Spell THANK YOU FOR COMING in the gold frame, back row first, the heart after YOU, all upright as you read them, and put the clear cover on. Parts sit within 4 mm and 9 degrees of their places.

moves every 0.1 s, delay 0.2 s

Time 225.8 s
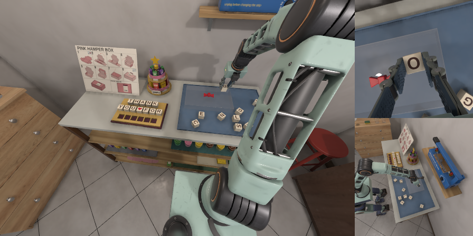C554 R569622401504594534600499491033e551512301

R440500483
R440500483499501500500
R440500483
R441500483
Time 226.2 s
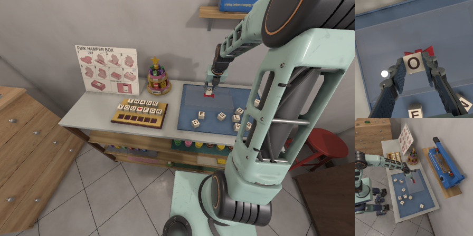C554 R543622393504594535600500490033e538507295

R441500482
R440500482500501501500
R440500483
R441501483500501500500
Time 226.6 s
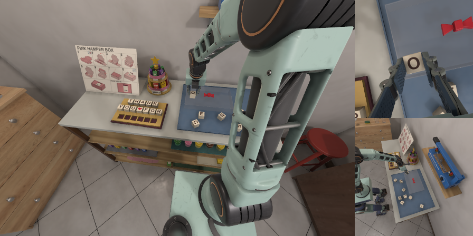C554 R517622385504594534599500489033e528506291

R440501483
R440500482e481504499
R440499482500501501500
R441500483
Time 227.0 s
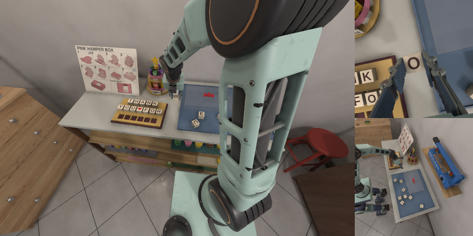C554 R491622378505594534599499488033e519507289

R440500483
R440500483500501501500
R440500482
R441501483
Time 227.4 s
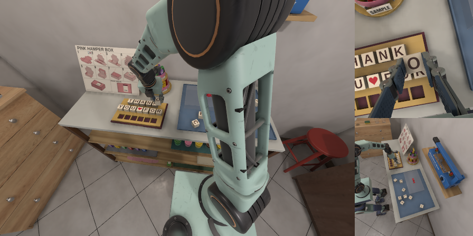C554 R465622370505594534599500486033e508510289

R440502483500500500500
R442506483500501500500
R447514485
R456521487
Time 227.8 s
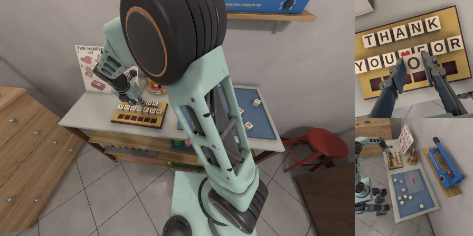C554 R439623362505594534599500485033e494517290

R471519492500500501500
R485513496
R495506499
hold
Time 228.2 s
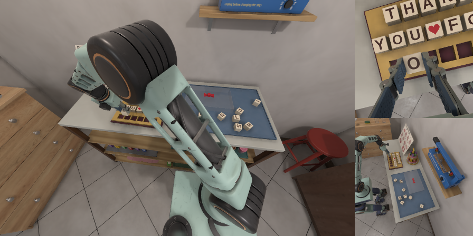C554 R422630357506594534599499484033e484525291

hold
hold
hold
R501502500
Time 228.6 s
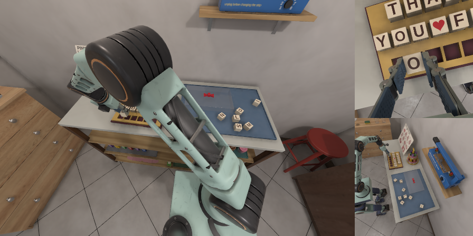C554 R422631357505594534599500484033e484525291

R502504500500501500500
R502505500
R501505500
R501506500
R500506500
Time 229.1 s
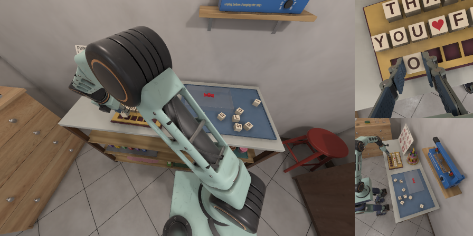C554 R422632357506594534599500483033e484525292

R500505500
R500504500
R500505500
R500505500
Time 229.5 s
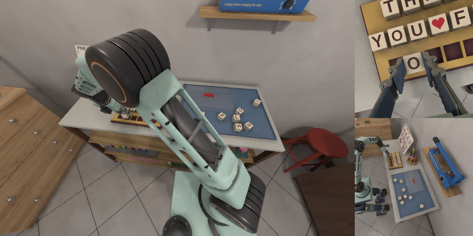C554 R422635357506594534599500483033e483526292

R500505500
R500505499
R500506499
R500505500
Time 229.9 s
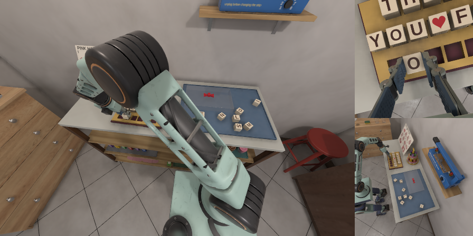C554 R422637357506594534599500483033e482527292

R500500500
hold
hold
hold
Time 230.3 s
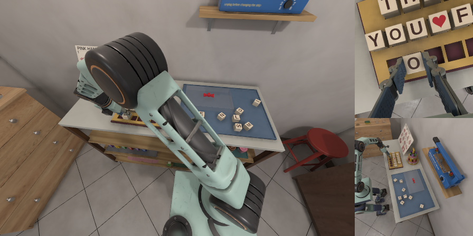C554 R422638357506594534599500483033e482527292

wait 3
R500499500
R500498500
R500498501
hold
R500502501
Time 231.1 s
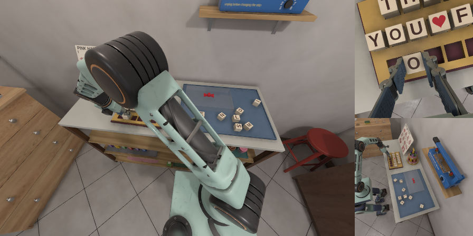C554 R422637357506594534599500483033e482527292

R500504500
R500505500
R500506500
R500505500
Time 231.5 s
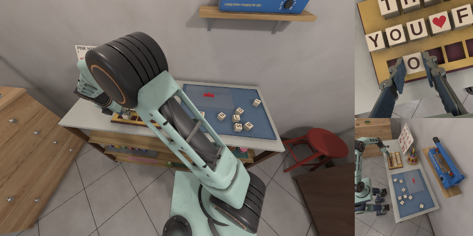C554 R422638357506594534599500483033e482528293

R500504500
hold
R500501500
hold
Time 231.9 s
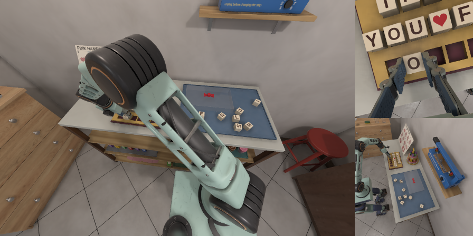C554 R422640357506594534599500483033e481528293

hold
R500501500500500500510
hold
hold
hold
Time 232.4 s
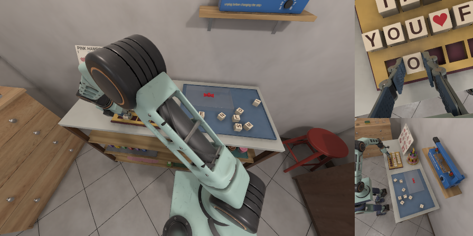C554 R422640357506594534599500483043e481528293

R499498500
R499493500
R501487500
R506480499500499500500
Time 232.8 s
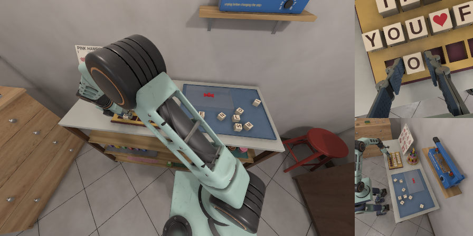C554 R422639357506594534599500483043e482528293

R514477498499498500500
R530484497497495500500
R544494496495493500500
R554499494494491500500
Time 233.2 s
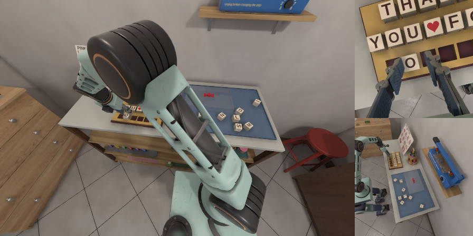C554 R429631357504595532599500487043e489521291

R558499493494490500500
R560500493494490500500
R561500494494490500500
R561500493493490499500
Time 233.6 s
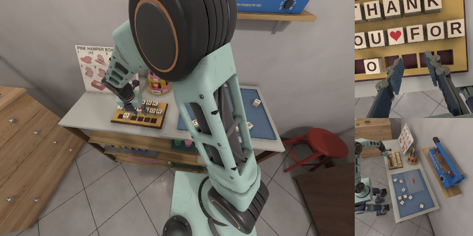C554 R454631354499597525600500502043e507511290

R561500493493490498500
R560500494494490498500
R561500494494490498500
R561500493493490498500
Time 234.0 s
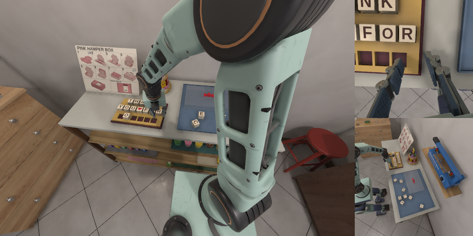C554 R477631352497599517599500515043e519506287

R561501493493489498500
R560501494494489498500
R559500494495490497500
R553500494495491497500
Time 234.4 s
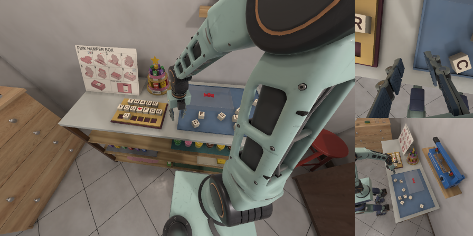C554 R507631349497600507595501532043e532502283

R542502495496492497500
R527505497497495498500
R514507498
R505505500499499499500
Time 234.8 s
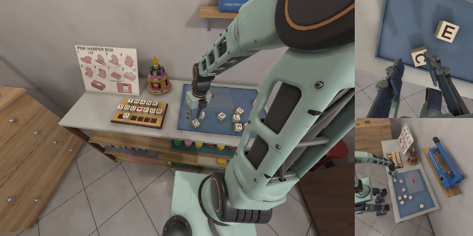C554 R525632347499600501590501543043e537502283

hold
hold
hold
R500505501
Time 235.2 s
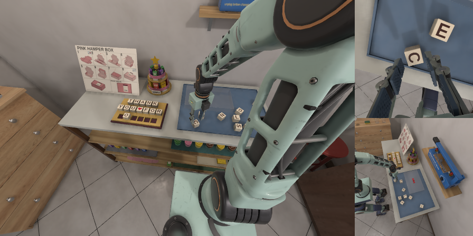C554 R526633346500600500590500544043e537503284

R500510501
R500514501500501500500
R500515500
R500513500
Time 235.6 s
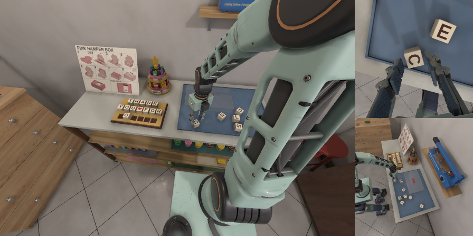C554 R526637347500600500590500543043e537504287

R500509500
R500505500
R500503500501500500485
hold
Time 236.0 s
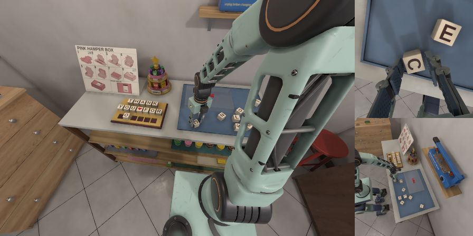C554 R526641347500600500590500543043e537505290

hold
hold
hold
R500500500500500500494
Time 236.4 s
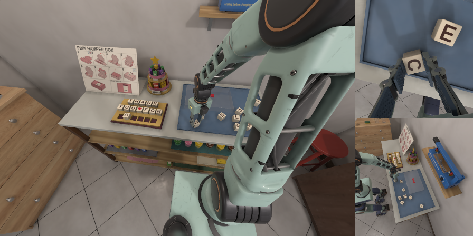C554 R526642347500600500590500543033e537505290

R500499500
R500495500
R499488500
R498477500
R496470501499499500500
R486475502499496500500
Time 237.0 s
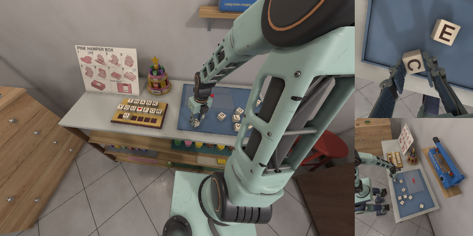C554 R526638347500600500590500543033e537503286

R472486504500493500500
R456494505500489500500
R446499506500487500500
R441501507500485500500
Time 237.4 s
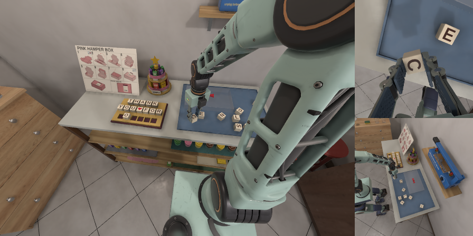C554 R517629348500600500587500549033e535502283

R440500508500485500500
R440500507500486501500
R439500507500486501500
R439500507500485501500
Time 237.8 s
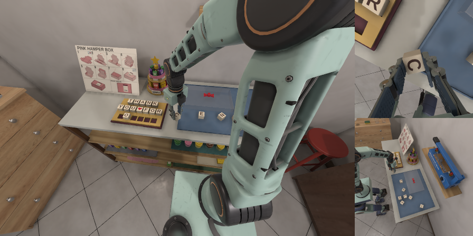C554 R492628351501600500574499567033e527506292

R440500508501485501500
R440500508501485501500
R440500507500485501500
R440501507500486501500
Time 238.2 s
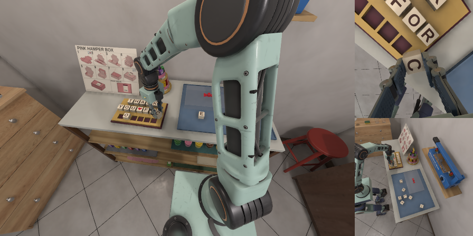C554 R465628354501600500557500582033e516514302

R440501507501486501500
R440500507501485501500
R440500507501485501500
R443500507500487501500
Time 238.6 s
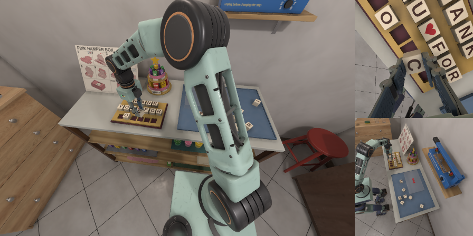C554 R439629357501600500538500593033e502526310

R450502507501488501500
R465508505501491501500
R478514503501495501500
R491514502
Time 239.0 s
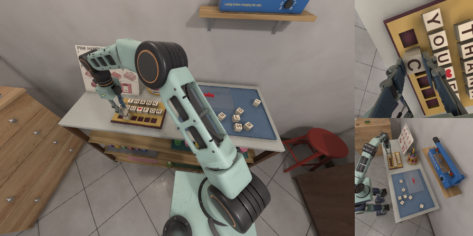C554 R418629359501600499521500598033e490538313

R498511501
R500505501
hold
hold
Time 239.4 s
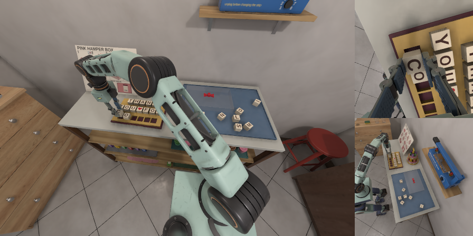C554 R412635360500600500516500599033e485545314

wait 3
R499502500
R498505500
R499506500
R500505500
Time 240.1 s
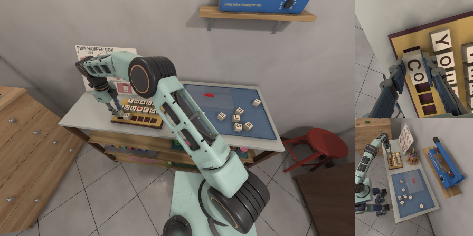C554 R412636360500600500516500599033e485545314

R500505500
R500505500
R500505500
R500505500
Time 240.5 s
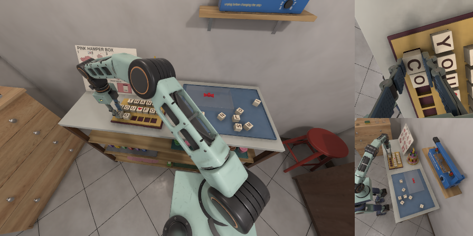C554 R412638360500600500516500599033e485546315

R500505500
R500505500
hold
hold
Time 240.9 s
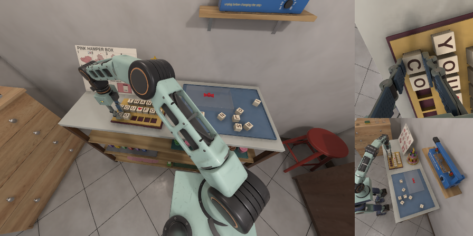C554 R412640360500600500516500599033e484547315

hold
hold
R500501500500500500510
hold
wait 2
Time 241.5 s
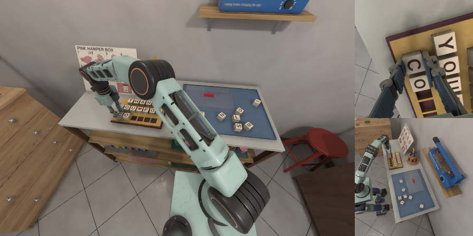C554 R412641360500600500516500599036e484547315

R500496500
R500490500
R503483499500499500500
R509477499
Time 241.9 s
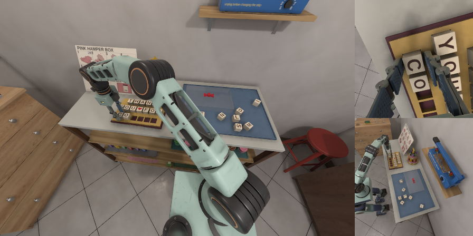C554 R412640360500600500516500599043e485546315

R522480498500498499500
R539489496500496499500
R552496494499494499500
R559499494499493499500
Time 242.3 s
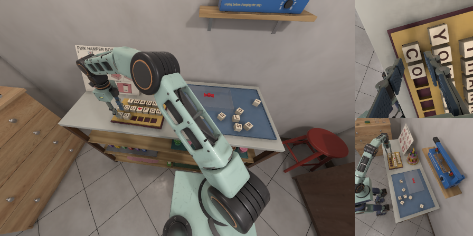C554 R416632359500600501514499599043e489540314

R562500494499493499500
R563500493499494499500
R563500493500494499500
R562500493500493499500
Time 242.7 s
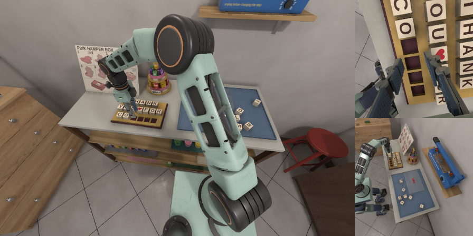C554 R444631357501600500504500600043e510521309

R561500493499493498500
R563500493499494498500
R562500493499494498500
R562500493499493499500
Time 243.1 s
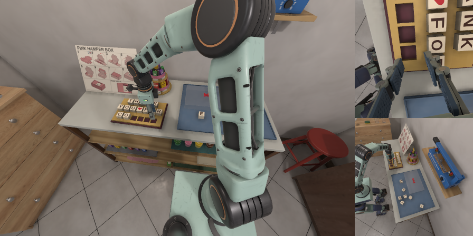C554 R471631354502600501494499600043e525512301

R561500494499493499500
R562500494500494498500
R561500494500494498500
R562500493500493498500
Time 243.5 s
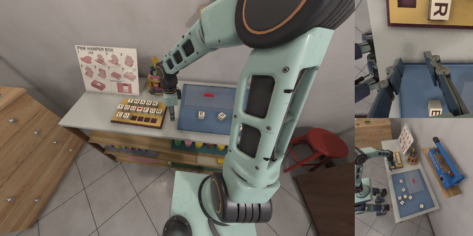C554 R499631351502600501484500599043e536506292

R562500493500493499500
R562499494500493499500
R562499494499494498500
R562500494500494498500
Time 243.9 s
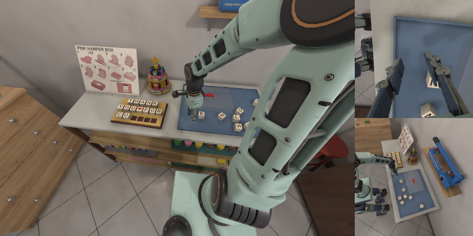C554 R526631348503600502474499597043e543503284

R562500493500493499500
R562500493500493499500
R562500494500493498500
R561500494500493498500
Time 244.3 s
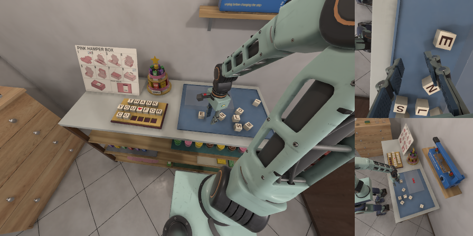C554 R553631346504600502465499594043e549502279

R562500494500493498500
R562500494500494499500
R559500494500494499500
R553500494501494498500e523506498
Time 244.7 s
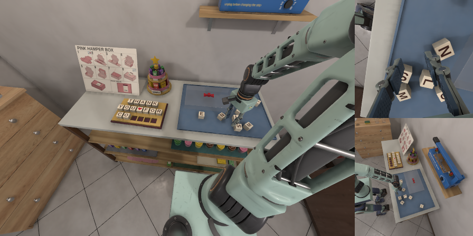C554 R580631343505600503455500590043e558503279

R538502496501496498500
R522506498500498499500
R509507500
hold
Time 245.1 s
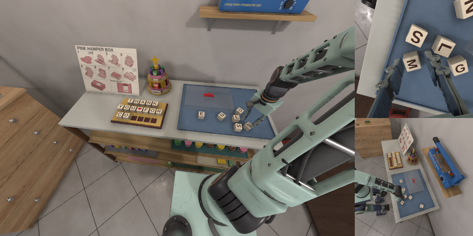C554 R600632341505600504449499586043e566506279

R500500500
hold
hold
R502502502
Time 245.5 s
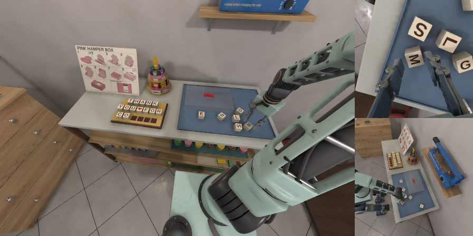C554 R601633341506600503449500586043e567506279

R504504503
R503507502
R501510500
R500512500
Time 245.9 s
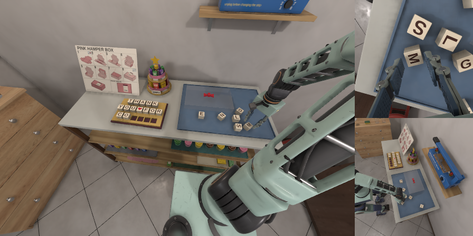C554 R602635342506600503449500586043e568507281

R500512500
R500510500
R500507500
R500504500
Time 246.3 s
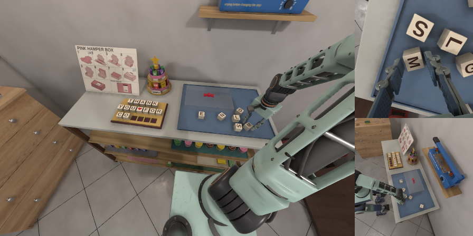C554 R602640342506600503449500586043e571509283

R500502500500499500485
R500501500
hold
hold
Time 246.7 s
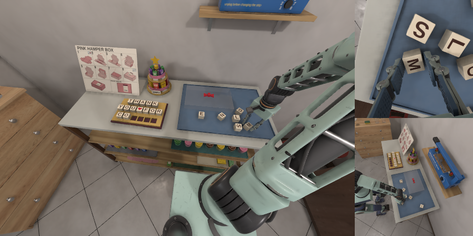C554 R602641342506600503448500586034e571509283

R500499500
R500495500500501500494
R499488500
R499477500
